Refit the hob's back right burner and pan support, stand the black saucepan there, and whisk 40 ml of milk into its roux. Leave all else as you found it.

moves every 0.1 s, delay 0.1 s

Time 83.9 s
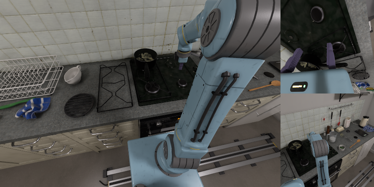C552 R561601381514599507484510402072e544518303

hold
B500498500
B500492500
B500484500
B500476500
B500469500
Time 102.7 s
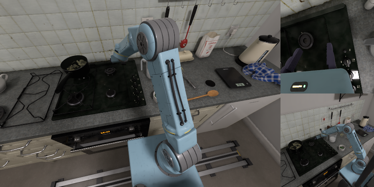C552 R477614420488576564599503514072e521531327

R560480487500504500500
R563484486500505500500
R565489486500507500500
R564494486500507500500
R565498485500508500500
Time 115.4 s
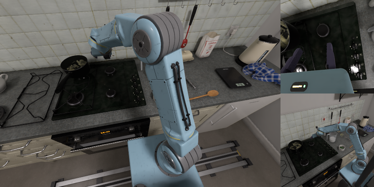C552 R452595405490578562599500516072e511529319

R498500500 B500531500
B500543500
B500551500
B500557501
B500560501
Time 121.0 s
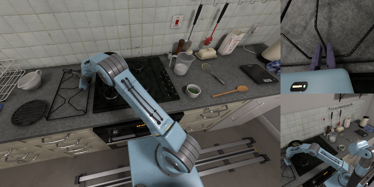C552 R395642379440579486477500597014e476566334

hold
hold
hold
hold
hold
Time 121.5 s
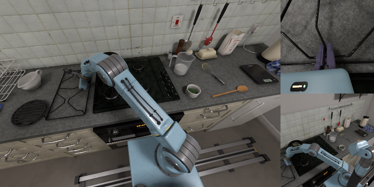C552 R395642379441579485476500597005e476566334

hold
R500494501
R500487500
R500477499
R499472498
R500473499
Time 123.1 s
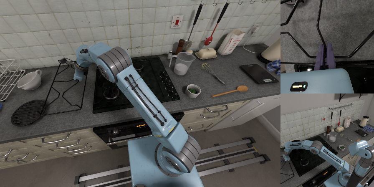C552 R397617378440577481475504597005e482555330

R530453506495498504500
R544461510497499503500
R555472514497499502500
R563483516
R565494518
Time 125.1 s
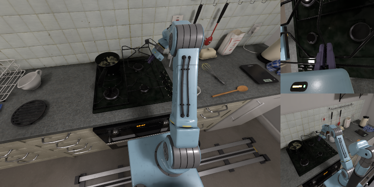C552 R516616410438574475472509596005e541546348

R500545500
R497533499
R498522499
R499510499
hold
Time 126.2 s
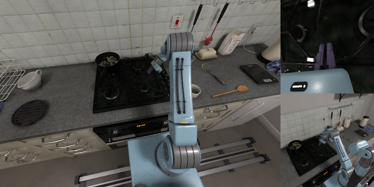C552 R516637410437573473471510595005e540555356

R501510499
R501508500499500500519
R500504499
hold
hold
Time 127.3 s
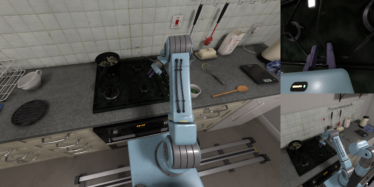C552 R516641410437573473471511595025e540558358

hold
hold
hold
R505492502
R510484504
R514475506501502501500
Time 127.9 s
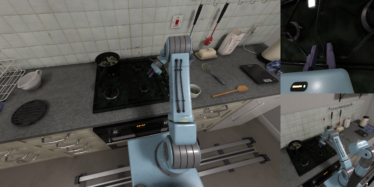C552 R517639411437573473471511595025e541557357

R513472507502504503500
R502474505503511508500
R488477503505519514504
R480480500507523515500
R479479499508525513500
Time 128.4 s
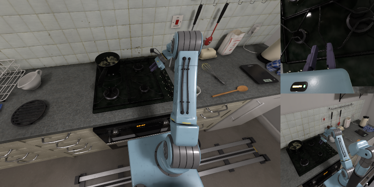C552 R517626414423563492491502600029e546547349

R478479500507526511500
R476478499506527508505
R474476498506528505500
R471475497505528502504
R465477495502529500500
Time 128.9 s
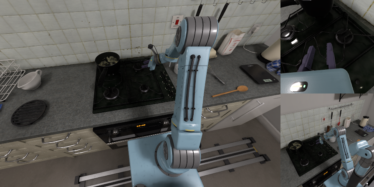C552 R505613413422549539540492591036e540532332

R459479492499529497505
R455486489494526495500
R453493489490523495503
R452499488488522496500
R452501487487522496500
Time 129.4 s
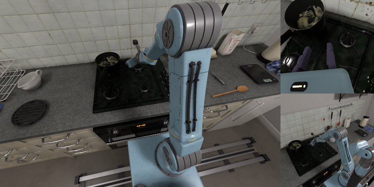C552 R482606408451559565578495563046e524524315

R452503487487522496500
R453504488489522497500
R454505487490523498500
R456505487493524498500
R461505490496523498500
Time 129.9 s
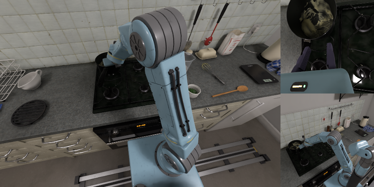C552 R457608401482575564597501525046e504529312

R469503491499518499500
R481502495500513500500e480510499
R492500498500506500500
R498500500
hold
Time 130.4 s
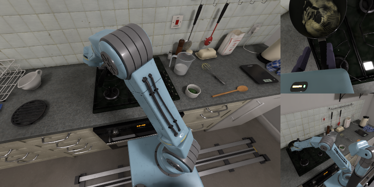C552 R446610398499577564600500501046e494534311

hold
R499508502
R498515504500500500497
R497520504
R498520503
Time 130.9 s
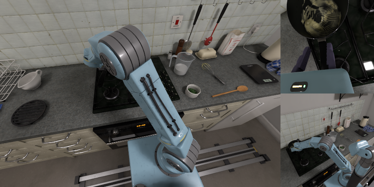C552 R445614399499577564600500501043e491536312

R499519502
R499515502500500500490
R498508500
R496503500
R497500500
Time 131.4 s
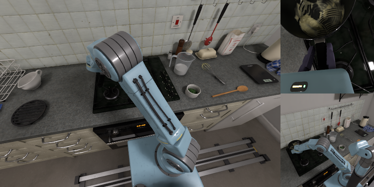C552 R444622400499577564600500501033e488539314

hold
hold
R500500500500500500467
hold
hold
hold
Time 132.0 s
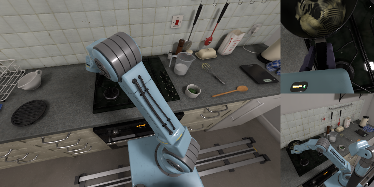C552 R443622400499577564600500501028e488539314

hold
hold
hold
hold
R501496500
R501491500
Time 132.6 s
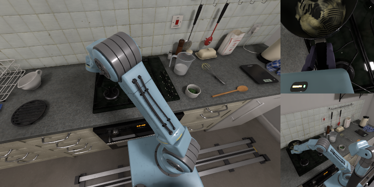C552 R443622400499577564600500501027e488539314

R502486500
R502484500
R502484502
R501486500503500500500
R500491500
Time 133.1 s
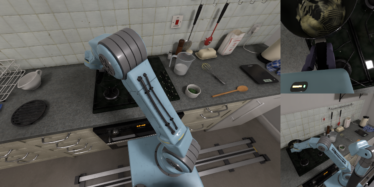C552 R444616400499578563600500501027e492536314

R500495500
hold
R500498500503500501500
hold
hold
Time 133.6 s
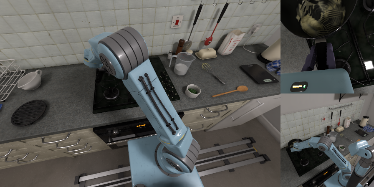C552 R444614400499577564600500501027e492536313

R506498501502499500500
R513499503502499501500
R522499504501499502500
R530499506501499502500
R538498507502499502500
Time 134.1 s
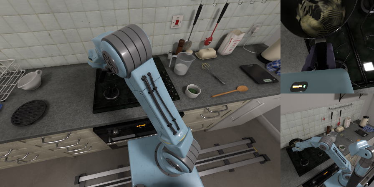C552 R451615401496577564600502503027e497533313

R544499508
R547499508501500501500
R547498509
R549497510
R548497509
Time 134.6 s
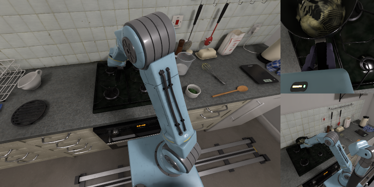C552 R475615406494577564600504505027e510528315

R547497509
R544498508
R537503507
R527507505
R515510504
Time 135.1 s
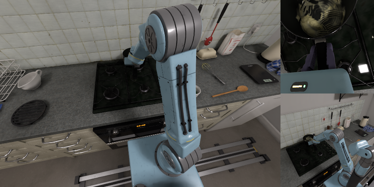C552 R498617410494577564600504504027e519526317

R509510503
R504508502
R501507501500500500516
hold
R501503500
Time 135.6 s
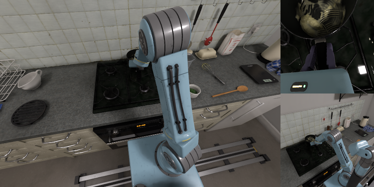C552 R501622411495577564600503504032e516528319

hold
R501500500
R503499500
R503498500
R502498500
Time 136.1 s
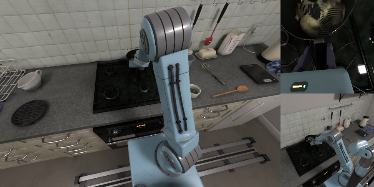C552 R502622411494577564600504504043e516528319

hold
hold
hold
R500492496
R502484493
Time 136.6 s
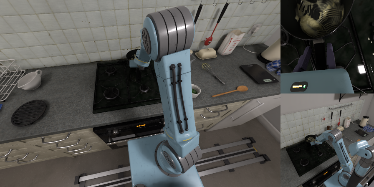C552 R502620410494577564600504504043e518527318

R507476494e522489488
R513474500e527490490
R527477513e530495500
R540484525499502500500e527501510
R541493526496511498500e512506514
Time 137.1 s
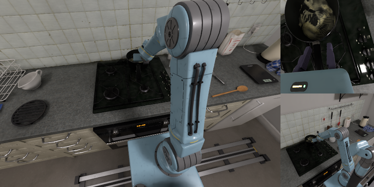C552 R514608414495577564600503503043e532523316

R536499520494519497500e495509516
R528501515493523495500e484510516
R525500513493526494500
R522500511494527494500
R521500509495528494496
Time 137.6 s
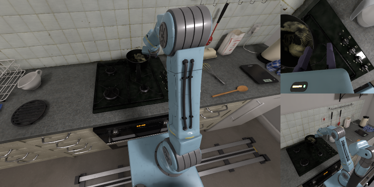C552 R530608423526583549592494462043e526529326

R522500509497528494500
R521500509499528493500
R519500509500528494500
R518499509501528494500
R518499508502527494500
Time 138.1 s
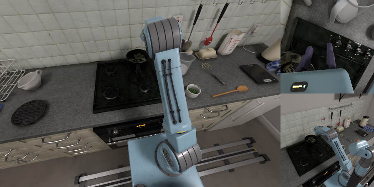C552 R541608427554581525560485421039e517540338

R517500507503528494500
R516502507504527495500
R515503507505527495500
R514505506506527495500
R512508505507527495500
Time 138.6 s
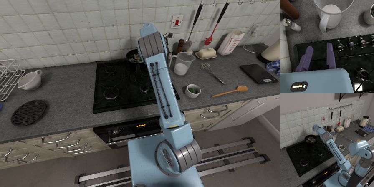C552 R549609431567574499511489401039e513556352

R511509505507525495500
R509509504506522496500
R506508502505517497500
R504505501503511498500
R502502501501506499500
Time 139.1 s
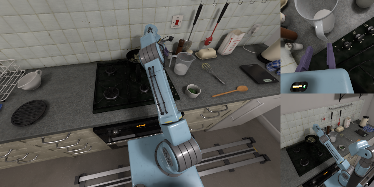C552 R553613433568571482474500403039e515570361

hold
hold
R500500499
hold
hold
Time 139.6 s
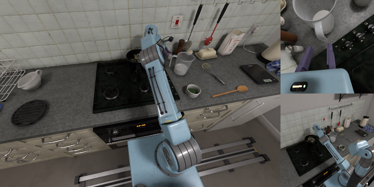C552 R554614433568571480472500404039e515571362

R507503498
R515506497
R524509495
R526511494500501500497
R523511494
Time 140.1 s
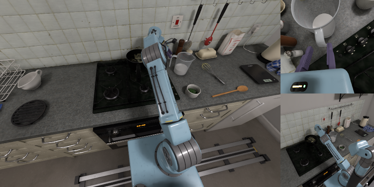C552 R562617431568571480472500404039e518569361

R517510495
R511508497
R509507498501500500491
R506505501
R502501503
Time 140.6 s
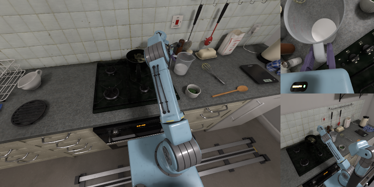C552 R569622430568571480471500404027e521568362

R500500503
hold
hold
R500500500500500500473
hold
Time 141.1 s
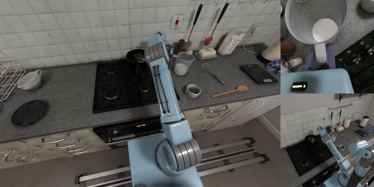C552 R569622430568571480471500404026e521569362

hold
hold
hold
hold
hold
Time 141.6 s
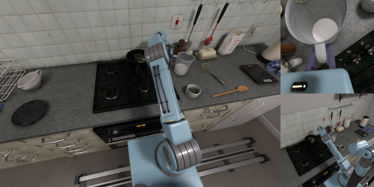C552 R569622430568571480471500404021e521569362

hold
R500494500
R500487500499499499500
R502480500499498497500
R503479499499496495500
R506483499499492490500
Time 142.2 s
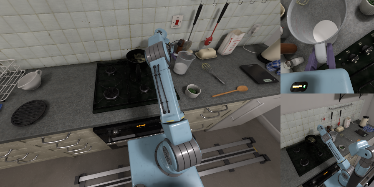C552 R569616430569570481473500404021e521566360

R507489499498488485500
R508493499497485484500
R509493498497484486500e479491488
R509493498497483488500
R507494499497482489500
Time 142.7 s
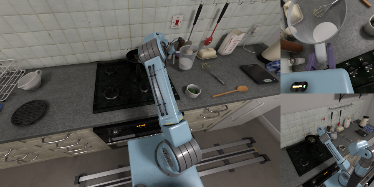C552 R574612430586551499499500400021e511560354

R508494499496481491500
R508494499496480493500
R508495499497480496500
R507496499497480498500
R507497499496480500500
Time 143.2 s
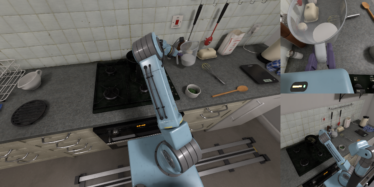C552 R578609430586542529536493407021e509551345

R507497498496480501500
R508497497497480502500
R507498497497481504500
R506498498497484504500
R506497498497486503500
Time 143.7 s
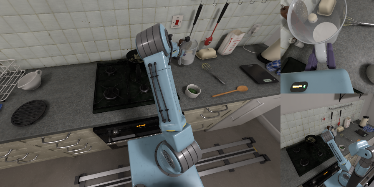C552 R582609429566550556569490428021e515542338

R505498498497488503500e492502500
R504499497497491503500e479514506
R503497499498492502500e476518508
R501495501499492501500
R503494501500493501500
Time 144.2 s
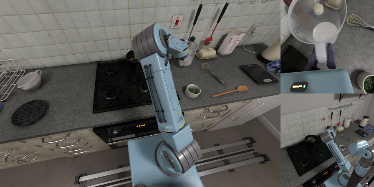C552 R584609427549558565583491445021e510545339

R504496499499492501500
R505497498497487503500e521489497
R507497496495482504500e531485496
R509497495495481504500
R507498496495480504500
